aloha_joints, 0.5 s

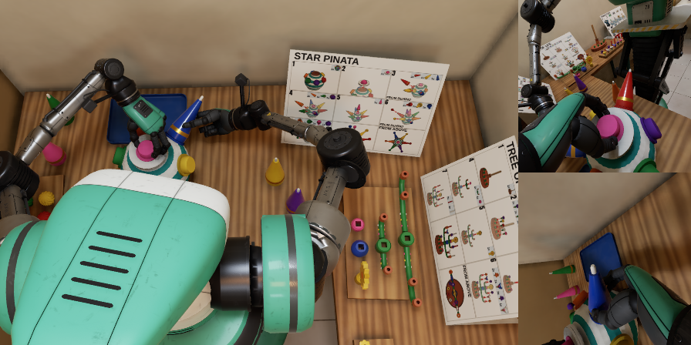R joints 74 29 -114 68 -4 31 -155, 506 29 144, -27 96 -3, 60 14 -79, 39, tips 18 19 125, 25 72 126, 6 73 125, -10 43 56, -22 42 51. L joints 62 34 -65 78 105 -99 -70, 405 119 209, -28 14 -95, 48 88 -1, 42, tips 18 -18 124, 24 -72 125, 7 -77 125, -10 -43 56, -22 -42 51. Torso joints 346. Base. Camera -131 -160 1312, 38 0 -92, -2 -100 0
[1.083, 0.591, -1.135, 1.367, 1.839, -1.733, -1.217, 0.44, 0.018, -0.018, 0.124, 0.024, -0.072, 0.125, 0.007, -0.077, 0.125, -0.010, -0.043, 0.056, -0.022, -0.042, 0.051, 1.294, 0.505, -1.985, 1.192, -0.071, 0.539, -2.710, 0.40, 0.018, 0.019, 0.125, 0.025, 0.072, 0.126, 0.006, 0.073, 0.125, -0.010, 0.043, 0.056, -0.022, 0.042, 0.051, 0.346, 0.000, 0.000, 0.000]

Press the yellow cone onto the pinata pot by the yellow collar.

[1.079, 0.593, -1.138, 1.368, 1.827, -1.718, -1.209, 0.28, 0.021, -0.044, 0.118, 0.022, -0.061, 0.122, 0.005, -0.063, 0.121, -0.010, -0.044, 0.056, -0.021, -0.041, 0.052, 1.300, 0.497, -1.992, 1.180, -0.079, 0.564, -2.699, 0.31, 0.018, 0.022, 0.124, 0.024, 0.070, 0.125, 0.006, 0.072, 0.125, -0.011, 0.042, 0.056, -0.022, 0.042, 0.051, 0.346, 0.000, 0.000, 0.000]
